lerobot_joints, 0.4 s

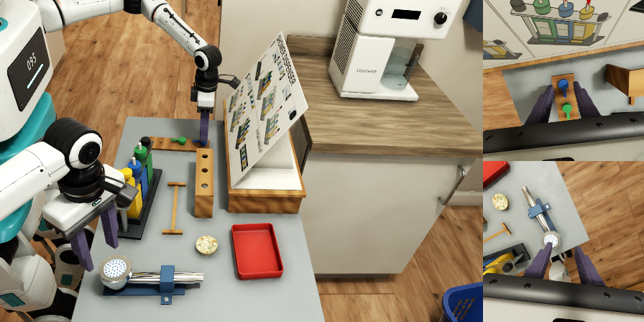R joints 119 80 -107 133 -79 95 88, 315 -321 1013, 0 0 -100, -59 -81 0, 50. L joints 97 38 -113 85 97 -72 -138, 519 231 881, -1 0 -100, -4 -100 0, 44. Torso joints 386. Base. Camera 481 -769 1638, 13 75 -65, 99 -8 10
{"right_j1.pos": 119.3, "right_j2.pos": 80.3, "right_j3.pos": -107.2, "right_j4.pos": 132.6, "right_j5.pos": -78.8, "right_j6.pos": 95.3, "right_j7.pos": 88.2, "right_grip.pos": 39, "left_j1.pos": 96.7, "left_j2.pos": 38.2, "left_j3.pos": -113.2, "left_j4.pos": 85.3, "left_j5.pos": 97.4, "left_j6.pos": -71.9, "left_j7.pos": -137.7, "left_grip.pos": 35, "t1.pos": 385.9, "forward.pos": 0.0, "left.pos": 0.0, "turn_left.pos": 0.0}

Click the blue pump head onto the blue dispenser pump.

{"right_j1.pos": 119.5, "right_j2.pos": 80.2, "right_j3.pos": -107.1, "right_j4.pos": 132.5, "right_j5.pos": -78.5, "right_j6.pos": 95.5, "right_j7.pos": 88.2, "right_grip.pos": 39, "left_j1.pos": 95.7, "left_j2.pos": 37.8, "left_j3.pos": -114.9, "left_j4.pos": 85.1, "left_j5.pos": 97.1, "left_j6.pos": -69.0, "left_j7.pos": -138.6, "left_grip.pos": 35, "t1.pos": 384.3, "forward.pos": 0.0, "left.pos": 0.0, "turn_left.pos": 0.0}
